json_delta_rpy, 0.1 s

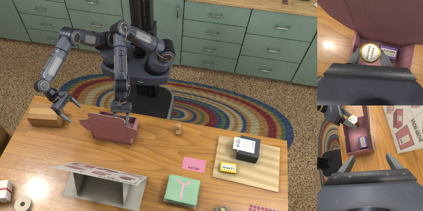R 613 -192 213, 10 62 -78, 99 -14 1, 96. L 561 49 115, 53 7 -85, 13 -99 0, 56. Base. Camera 1435 476 1627, -56 -13 -82, -22 98 -1

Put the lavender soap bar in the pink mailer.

{"right": {"position": {"x": 3.4, "y": 1.3, "z": -8.1}, "rotation": {"roll": 0.1, "pitch": 0.2, "yaw": 1.8}}, "left": {"grip": 0.48}}
